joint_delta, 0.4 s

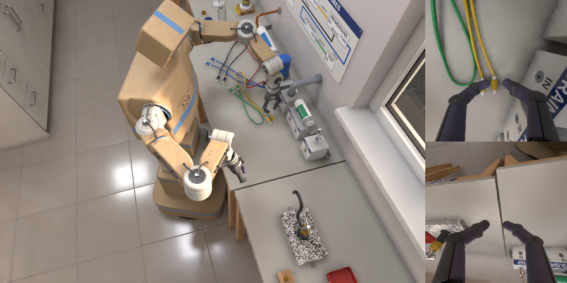R joints 98 47 -102 131 -79 -23 68, 386 -276 128, 38 1 -92, -24 97 -9, 23, tips 0 -20 146, 0 20 147. L joints 92 11 -115 65 -63 10 6, 484 168 49, 5 -6 -100, 78 63 1, 23, tips 0 20 146, 0 -19 146. Torso joints 503. Base. Camera 415 -836 1328, -14 51 -85, 98 17 -6

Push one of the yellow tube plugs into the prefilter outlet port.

R500500500499501500499501i500500500 L498500500501503495502501t500500500i500500500 B500500500
